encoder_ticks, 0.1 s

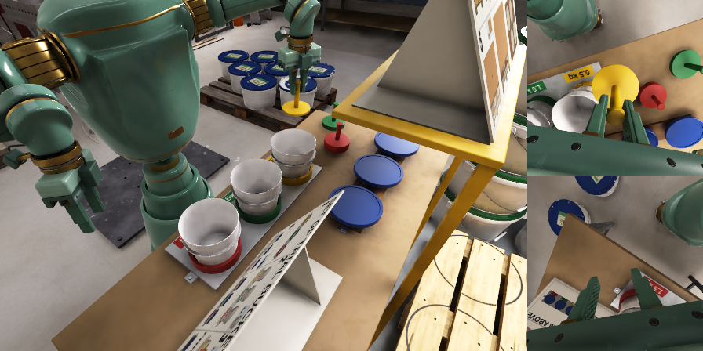R joints 116 80 -107 131 122 -110 40, 370 -360 1017, 9 -9 -99, -71 69 -13, 46. L joints 114 55 -101 111 135 -109 60, 447 261 1048, -1 0 -100, 50 87 0, 21. Torso joints 327. Base. Camera 856 -422 1432, -46 57 -68, 80 60 -4
3369,2959,836,3539,3431,799,2502,46,3341,2673,897,3316,3580,813,2736,21,327,0,0,2048

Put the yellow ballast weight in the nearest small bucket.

3370,2960,836,3540,3432,798,2503,46,3348,2562,904,3238,3603,816,2762,0,327,0,0,2048
